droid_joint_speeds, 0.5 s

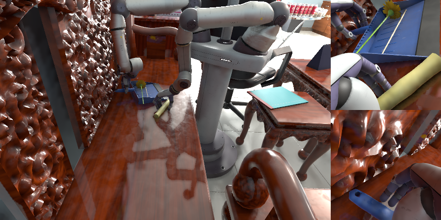R joints 37 76 98 73 -55 16, 283 -487 52, 12 -9 -99, -55 -83 1, 42, tips 17 23 137, 25 81 138, 5 82 137, -15 82 134. L joints -49 105 101 -11 -42 -26, 239 -197 16, 0 1 -100, -11 99 1, 43, tips 17 -23 137, 25 -81 138, 5 -83 137, -15 -83 134. Camera 1071 358 679, -69 -45 -57, -58 82 5

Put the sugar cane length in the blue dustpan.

[0.00, 0.00, 0.00, 0.00, 0.00, 0.00, 0.68, 0.000, 0.011, 0.000, 0.000, -0.010, 0.000, 0.000, -0.010, -0.001, 0.001, -0.010, 0.000, 0.00, 0.00, -0.01, 0.00, 0.00, 0.00, 0.67, -0.001, -0.010, 0.000, 0.000, 0.007, 0.000, 0.000, 0.009, 0.000, 0.001, 0.010, 0.000]
